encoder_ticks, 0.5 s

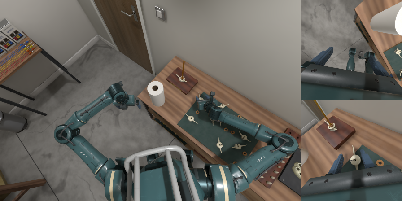R joints 91 63 -110 118 -146 46 72, 534 -234 79, 73 15 -67, 19 -98 -2, 52. L joints 118 50 -98 106 111 -98 57, 418 214 252, 0 0 -100, 0 -100 0, 110. Torso joints 250. Base. Camera 146 -31 1032, 36 14 -92, 3 -99 -14
3086,2759,797,3394,387,2569,2867,52,3392,2612,938,3257,3315,930,2697,110,250,0,0,2048

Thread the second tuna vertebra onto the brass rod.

3019,2753,803,3369,310,2547,2909,52,3392,2613,938,3258,3315,930,2697,110,250,0,0,2048
